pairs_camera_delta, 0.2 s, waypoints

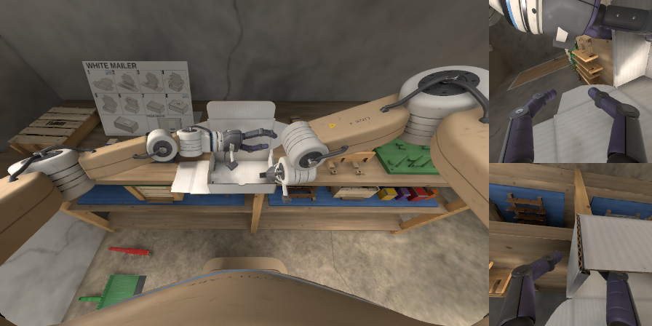R 108 46 601, -3 13 99, -100 5 -4, 28, tips 0 -20 145, 0 24 146. L 76 -70 515, 96 -6 27, -23 36 90, 50, tips 0 37 146, 0 -30 147. Base. Head 0 52. Camera 532, 0 -61 -79

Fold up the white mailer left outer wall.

R: position x=+0 y=-2 z=-3 grip=+35 thumb thumb_x=+0 thumb_y=-19 thumb_z=+0 index index_x=+0 index_y=+15 index_z=+1 | L: position x=-27 y=-2 z=-8 rotation rx=+0.9 ry=-1.1 rz=+0.2 grip=-22 thumb thumb_x=+0 thumb_y=-12 thumb_z=+0 index index_x=+0 index_y=+12 index_z=+0 | base forward=+0 left=+0 turn_left=+0.0
